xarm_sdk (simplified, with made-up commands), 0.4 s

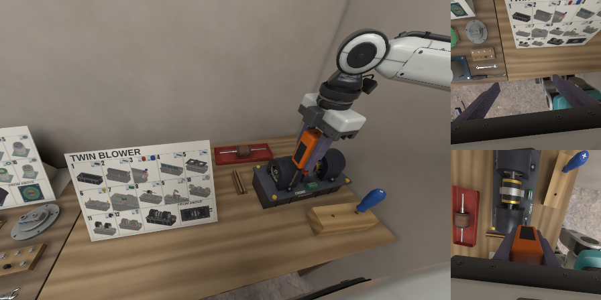R 387 -312 258, 1 2 -100, -100 3 0, 42. L 330 320 388, 0 0 -100, 0 -100 0, 128. Base. Camera 151 -22 563, 72 -19 -67, -25 -97 0
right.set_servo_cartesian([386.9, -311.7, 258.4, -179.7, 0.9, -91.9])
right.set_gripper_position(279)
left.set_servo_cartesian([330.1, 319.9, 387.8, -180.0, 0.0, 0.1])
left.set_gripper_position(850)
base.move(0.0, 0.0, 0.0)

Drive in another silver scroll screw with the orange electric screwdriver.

right.set_servo_cartesian([409.7, -261.8, 270.7, -179.7, 0.9, -92.9])
right.set_gripper_position(211)
left.set_servo_cartesian([330.0, 320.4, 387.4, -180.0, 0.0, 0.1])
